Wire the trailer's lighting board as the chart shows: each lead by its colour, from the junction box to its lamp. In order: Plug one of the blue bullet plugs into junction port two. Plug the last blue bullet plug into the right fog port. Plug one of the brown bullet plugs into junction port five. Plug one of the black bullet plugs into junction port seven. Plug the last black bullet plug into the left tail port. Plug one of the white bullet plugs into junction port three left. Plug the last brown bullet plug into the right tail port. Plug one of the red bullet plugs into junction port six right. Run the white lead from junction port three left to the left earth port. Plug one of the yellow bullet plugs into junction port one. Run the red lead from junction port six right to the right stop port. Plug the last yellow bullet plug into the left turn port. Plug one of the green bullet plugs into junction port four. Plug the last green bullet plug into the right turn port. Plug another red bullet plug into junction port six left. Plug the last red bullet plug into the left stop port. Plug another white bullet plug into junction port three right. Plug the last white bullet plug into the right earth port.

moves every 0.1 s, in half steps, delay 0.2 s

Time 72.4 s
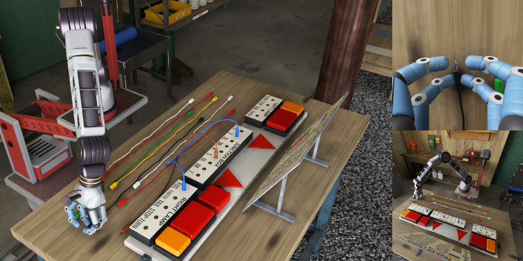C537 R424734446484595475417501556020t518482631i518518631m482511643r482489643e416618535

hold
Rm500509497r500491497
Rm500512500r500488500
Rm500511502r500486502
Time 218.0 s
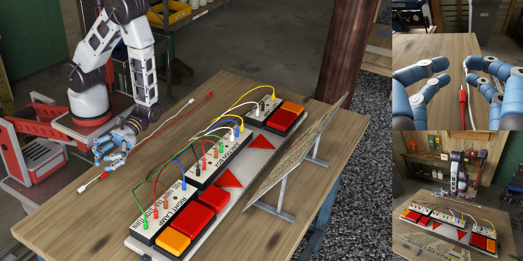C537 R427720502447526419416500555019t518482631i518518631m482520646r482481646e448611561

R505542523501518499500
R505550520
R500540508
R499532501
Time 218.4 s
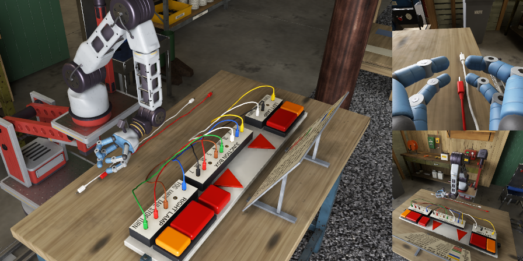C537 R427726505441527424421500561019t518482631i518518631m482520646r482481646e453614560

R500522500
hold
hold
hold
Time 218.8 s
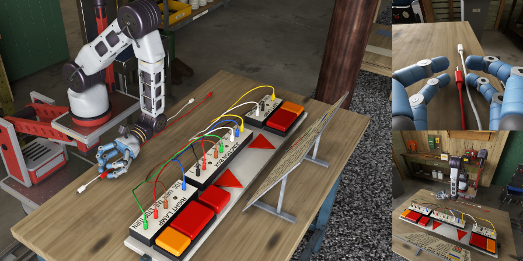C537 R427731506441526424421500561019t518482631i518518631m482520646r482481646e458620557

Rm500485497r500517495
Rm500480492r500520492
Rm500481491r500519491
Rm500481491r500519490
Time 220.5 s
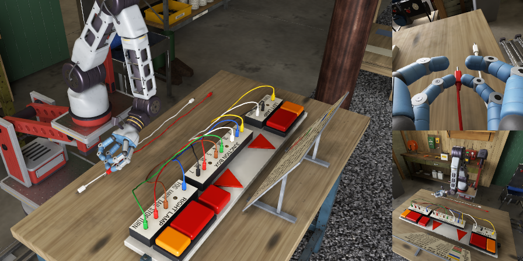C537 R433722501458545421421525556020t518482631i518518631m482512644r482490643e438603567

R575438468519466442500
R594442467523458449500
R609446468529452461500
R620454471533448473500
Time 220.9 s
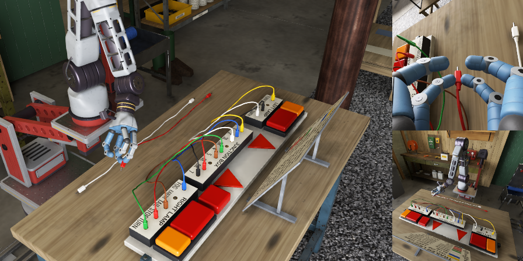C537 R445709495498563422429554546020t518482631i518518631m482512644r482490643e413590581

R623464474534444483500
R625470476533440488500
R625474478531440492500
R625476481528440497500
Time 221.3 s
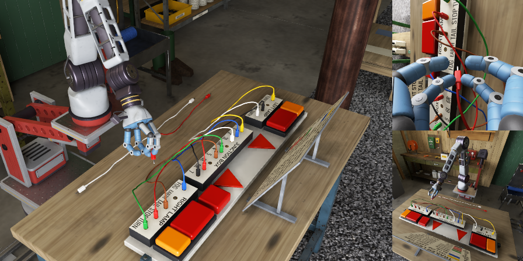C537 R469700490536574444427560533020t518482631i518518631m482512644r482490643e408589582

R623482485525440506500
R622486490524440513500
R622492493521440521500
R620496500517444528500
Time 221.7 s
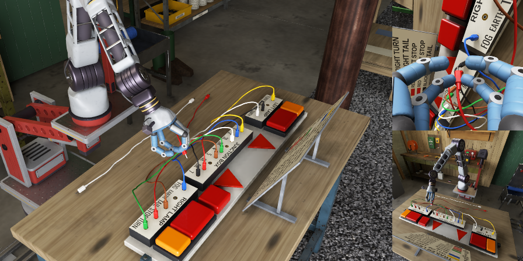C537 R494695488552582479418556512020t518482631i518518631m482512644r482490643e417595568

R616506509511448537500
R603516519508452542500
R563538530509462550500
R517554540511474554500
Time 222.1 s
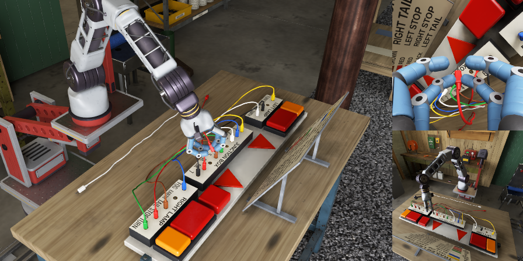C537 R518695489537593507409538483020t518482631i518518631m482512644r482490643e436608553

R483556539512484547500
R470550532512490535500
R469538522508496523500
R477526517506500511500
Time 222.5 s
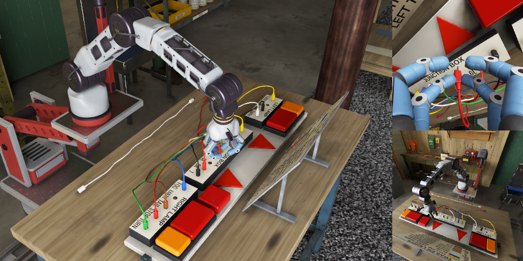C537 R523704497500598518406507465020t518482631i518518631m482512644r482490643e454624547

R487512510
R496504504501500501500
hold
hold
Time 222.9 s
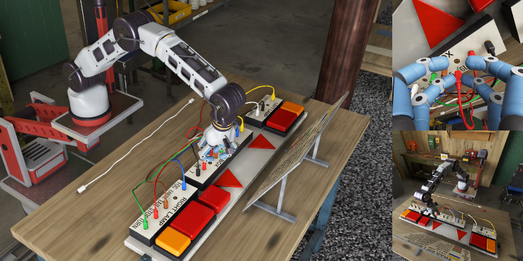C537 R518710500489597523407498464020t518482631i518518631m482512644r482490643e456626547

hold
R500504500
R500514506504500501500
R501526510507500504500
R501530507
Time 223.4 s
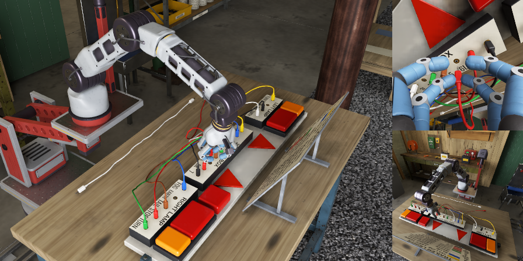C537 R518710500489597523407498464020t518482631i518518631m482512644r482490643e456626547

R500530503
R500528500
R500530500
R500530500
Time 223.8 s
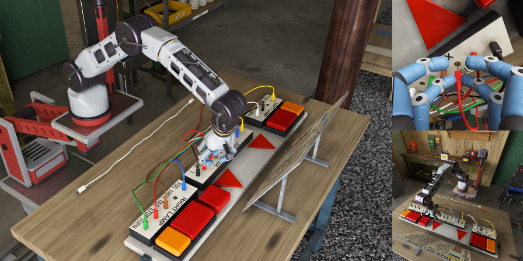C537 R517716502487596526407497464020t518482631i518518631m482512644r482489643e458629545

R500534500
R500536500
R500534500
R500534500
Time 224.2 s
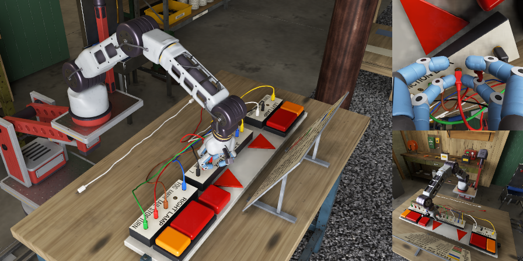C537 R518720502487596526407497464020t518482631i518518631m482512642r482490643e459630545

hold
R497522500
R499516499
hold
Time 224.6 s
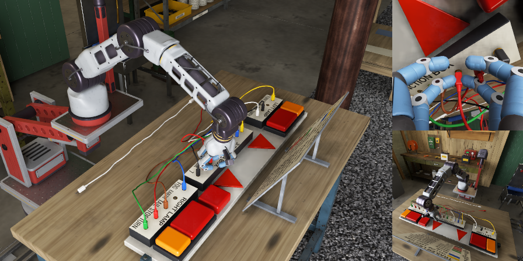C537 R518720502486596526407496464020t518482631i518518631m482512641r482490642e459631545

hold
Rm500499499r500500499
Rm500510498r500491498
Rm500509498
Rm500510498r500491497
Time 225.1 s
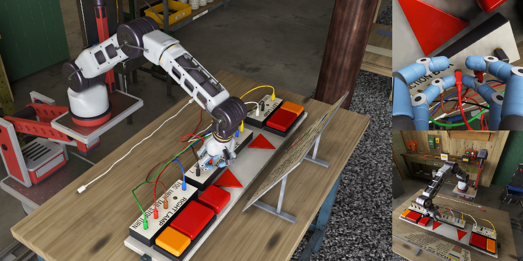C537 R518720502486596526407496464020t518482631i518518631m482513641r482489642e459631545

Rm500514502r500495500
Rm500506504r500500502
R499508499m500494503r500504503
Rm500491502r500504503
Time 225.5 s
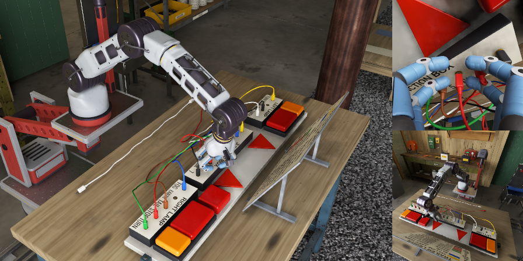C537 R518721502486596526407496464020t518482631i518518631m482520638r482480640e459631545

Rm500491502r500502502
Rm500491502
Rm500491502r500500501
Rm500492502
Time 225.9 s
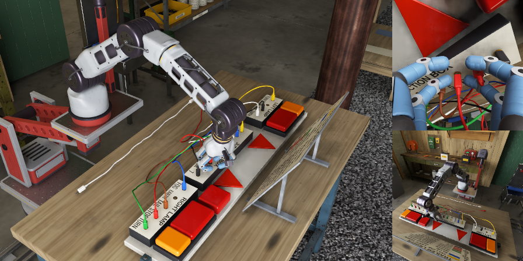C537 R517721502486596526407496464020t518482631i518518631m482516642r482483643e459630545

Rm500495501
R504498496m500497500
R504482493m500499498
R504474493m500502497
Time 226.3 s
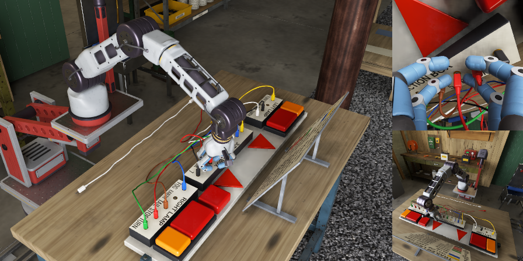C537 R517721502486596526407496464019t518482631i518518631m482516646r482483644e459630545

R503472497m500506497
R503480500m500500499r500500501
Rm500499502r500501502
Rm500497503
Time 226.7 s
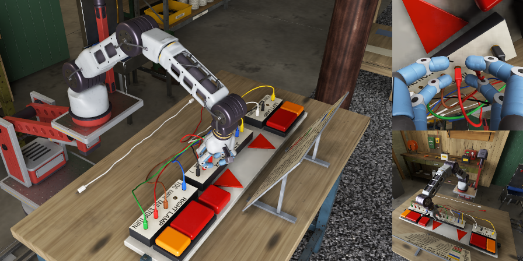C537 R518717502487596526407497464019t518482631i518518631m482519643r482483644e458629545

hold
hold
Rm500497500r500504501
Rm500480491r500519491
Rr500519491
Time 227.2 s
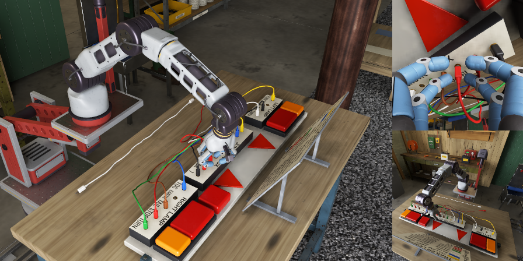C537 R518716502487596526407497464020t518482631i518518631m482517646r482484646e458629545

Rm500481490r500519490
Rm500482490r500518490
hold
hold
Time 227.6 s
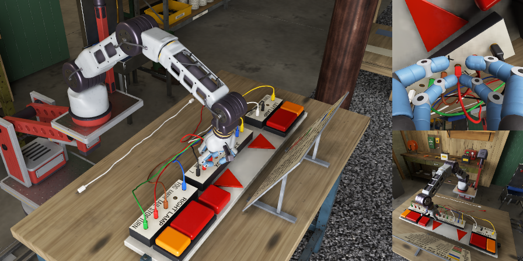C537 R518716502487596526407497464019t518482631i518518631m482509643r482492643e458629545

hold
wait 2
R499508501
R499514501
R500524503
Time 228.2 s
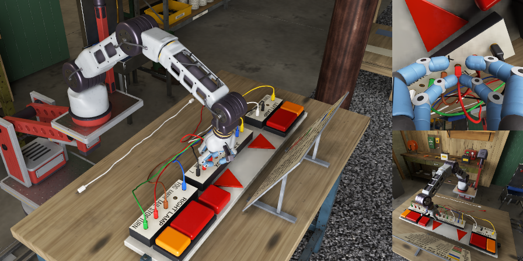C537 R518716502487596526407497464020t518482631i518518631m482509643r482492643e458629545

R499534504
R499534504
R497524503500500500500
R499512501
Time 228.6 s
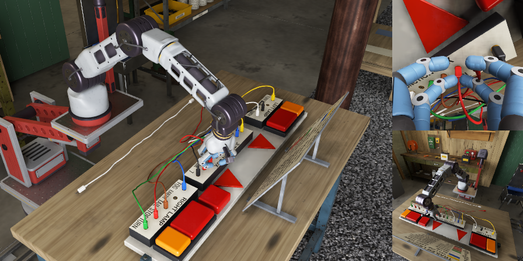C537 R518718502487596526407497464020t518482631i518518631m482510642r482492642e458630545

R500500500
R500498500
R499498501
hold
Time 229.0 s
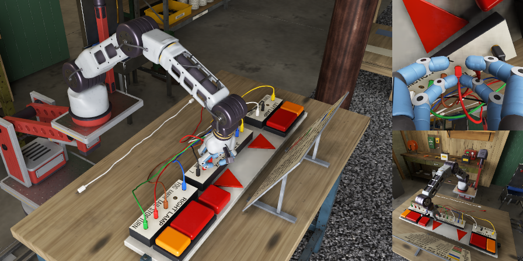C537 R518717502487595527407497464020t518482631i518518631m482510643r482492643e458630545

hold
Rm500486493r500514493
Rm500510498r500489500
Rm500509498r500491498
Rm500509498r500491498
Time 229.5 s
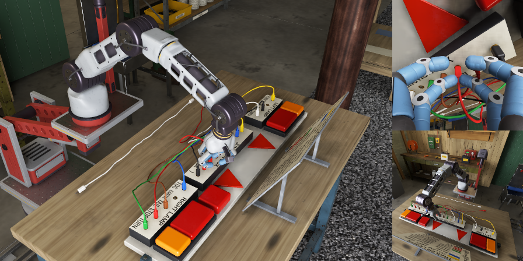C537 R518717502487596526407497464020t518482631i518518631m482509643r482492643e458629545

Rm500510503r500490502
Rm500505504r500495504
Rm500501504r500499504
Rm500500503r500501503
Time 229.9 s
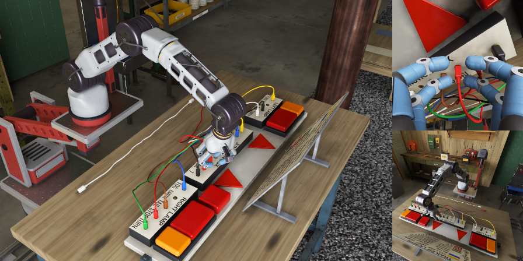C537 R517717502487596526407497464020t518482631i518518631m482517641r482482641e458629545

Rm500501503
hold
hold
R503480497497500497500
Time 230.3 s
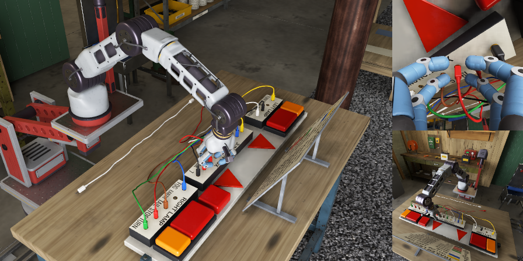C537 R517717502487596526407497464020t518482631i518518631m482519646r482480646e458629545

R504458496496498493500
R506434500497490483500
R506424509502478476500
R507428533509464469500
R508444557516454468500
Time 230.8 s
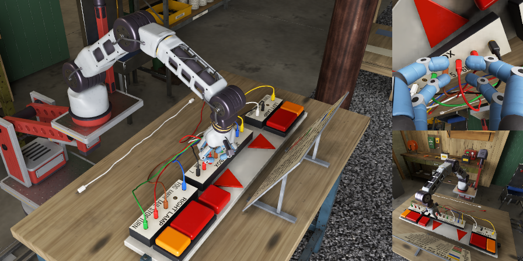C537 R518710502491597524408501461020t518482631i518518631m482519646r482480646e455625547

R509466578520448466500
R508482588521446468500
R505494593521446468500
R503498595522448465500
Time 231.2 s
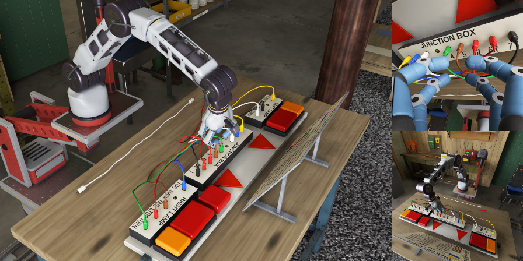C537 R520698512504594532426525437020t518482631i518518631m482519646r482480646e449616553

R502502596523450463500
R502506596522450462500
R501508598522452459500
R501508600522454456500
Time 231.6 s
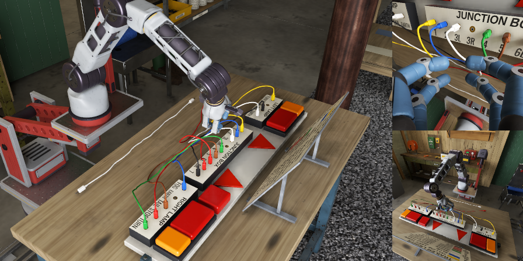C537 R521697532511586549462549422020t518482631i518518631m482519646r482480646e446611558

R498510600520456455500
R496510602519456453500
R493512605519460451500
R495514606519462448500
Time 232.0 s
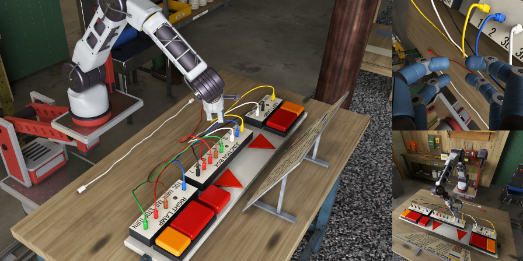C537 R521699553516574565505566425020t518482631i518518631m482519646r482480646e445608563

R493514607517464446500
R493518610516466445500
R491518613515470444500
R491522613515474441500
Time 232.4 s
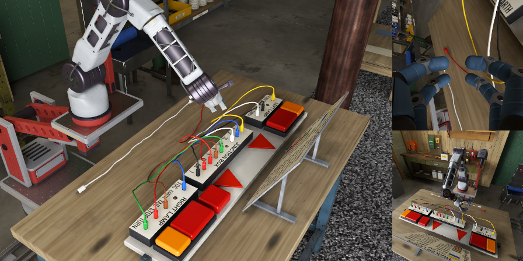C537 R520701575520558579548565441020t518482631i518518631m482519646r482480646e446607567

R489524617510476439500
R489530620509476438500
R488534622505478436500
R489542617502482439500
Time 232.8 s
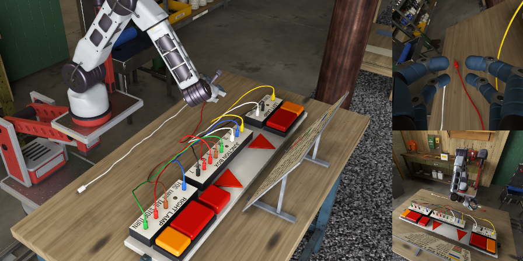C537 R518705599524541588580543459020t518482631i518518631m482519646r482480646e449607572

R489548597500488449500
R492554569499492465500
R495548535499496482500
R498536516501498496500
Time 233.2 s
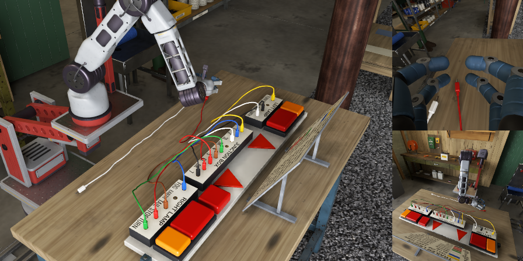C537 R515712622526528592595507471020t518482631i518518631m482519647r482480646e458611579

R500520503
R500508500
hold
hold
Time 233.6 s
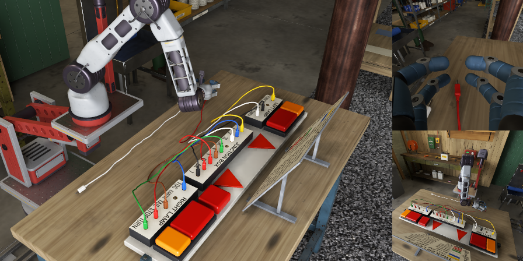C537 R515720627526525593596500473020t518482631i518518631m482519647r482480646e465616579

R500522503499492501500
R500544506497484500500
R501550504
R499540501
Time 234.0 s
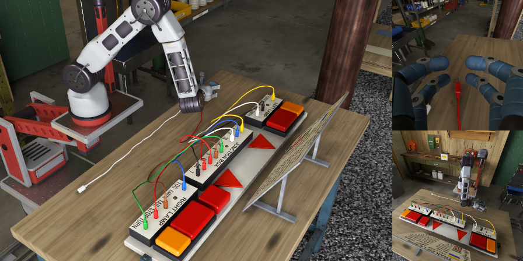C537 R515723628523526594597500476020t518482631i518518631m482519647r482480646e466618579

R500530500
R500522500
R500510500
hold
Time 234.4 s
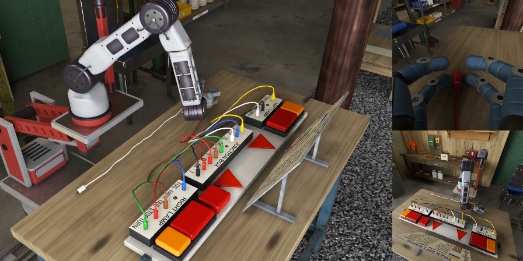C537 R515731628520527594598500479020t518482631i518518631m482519647r482480646e472625578

hold
hold
Rm500491500r500508500
Rm500480492r500520492
Rm500480492r500520492
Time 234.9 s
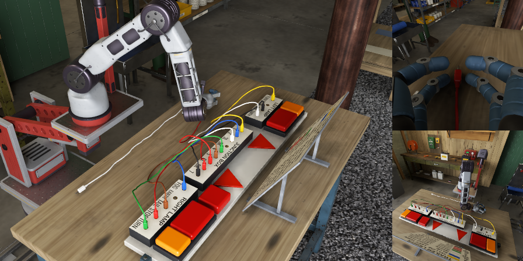C537 R515731628520527594598500479019t518482631i518518631m482519647r482480646e473625577

Rm500481491r500519491
Rm500481490r500519490
hold
hold
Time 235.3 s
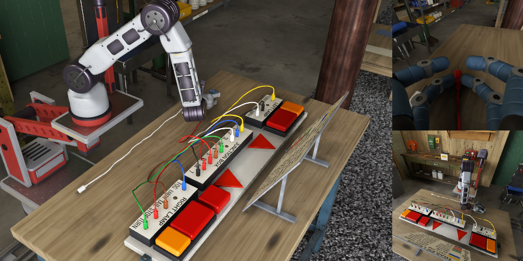C537 R515731628520527594598500479019t518482631i518518631m482511645r482489644e473625577

hold
Rr500518491
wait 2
R501482499500498503500
R501462499500498508500
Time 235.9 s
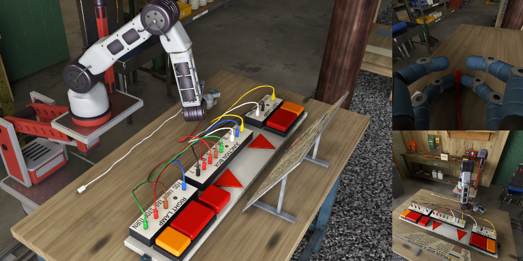C537 R515731628520527594598500479020t518482631i518518631m482511644r482489644e473625577

R507442499500496525500
R513432499501496544500
R524422496497496557500
R533416490490498564500
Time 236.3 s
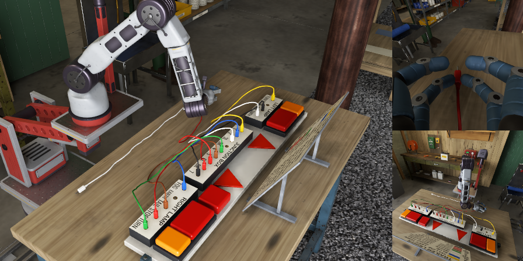C537 R515725628516528595598507481020t518482631i518518631m482511644r482489644e469621579

R548422483482502565500
R558432476478506563500
R568448472474512562500
R571460469471518559500
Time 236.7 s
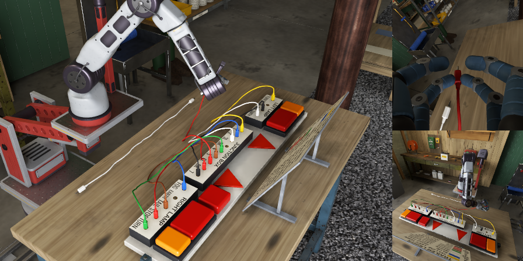C537 R521709626501539592587545480020t518482631i518518631m482511644r482489644e462613583

R571470467468524556500
R570476465468528553500
R568480467467532549500
R567486465466534548500
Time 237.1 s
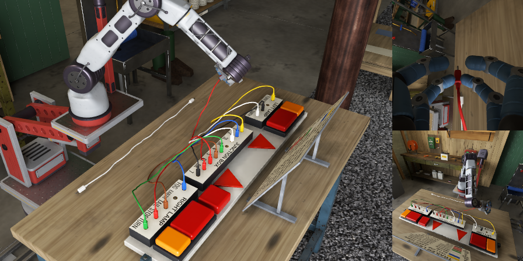C537 R535700619491555583559570460020t518482631i518518631m482511644r482489644e464614585

R564486465466538545500
R563490464466542542500
R558490465466546536500
R557492464466548534500
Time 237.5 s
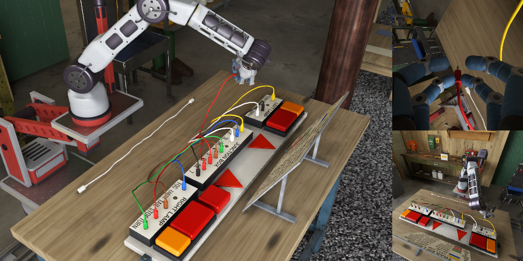C537 R549697612488570570521571433020t518482631i518518631m482511644r482489644e470620586

R554494464466550531500
R554496464467552529500
R551496464469556525500
R550500465470558524500
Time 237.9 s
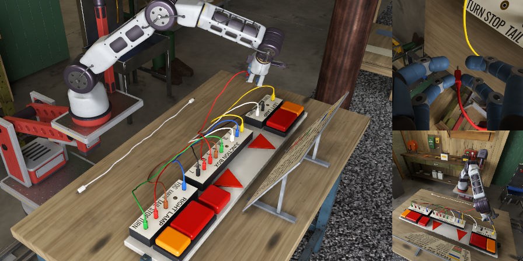C537 R560696604490583555481552417020t518482631i518518631m482511644r482489644e476626586

R547502465470558521500
R546510466472558520500
R538520471473560518500
R530534476476558518500
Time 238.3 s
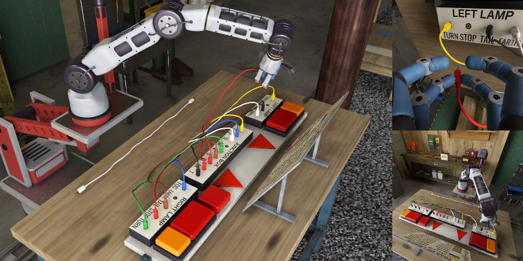C537 R571696596493592539441528424020t518482631i518518631m482511644r482489644e482634587

R520546483480546517500
R510552490487532515500
R506548497493518513500
R501538499
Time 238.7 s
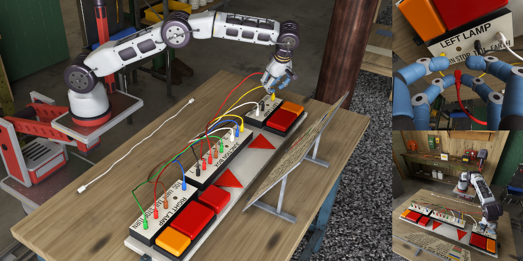C537 R577702591494597525414508449020t518482631i518518631m482511644r482489644e488643588

R500522500
hold
hold
hold
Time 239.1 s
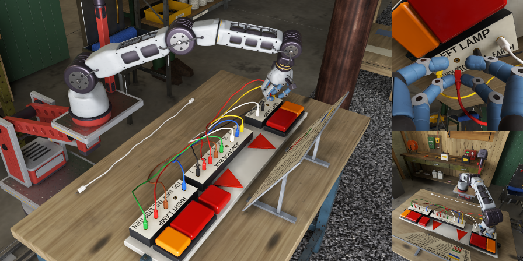C537 R578710590490597523410501456020t518482631i518518631m482511644r482489644e490648588

R501510507503500503500
R503522511504500507500
R501532510
R499528504
R499524501
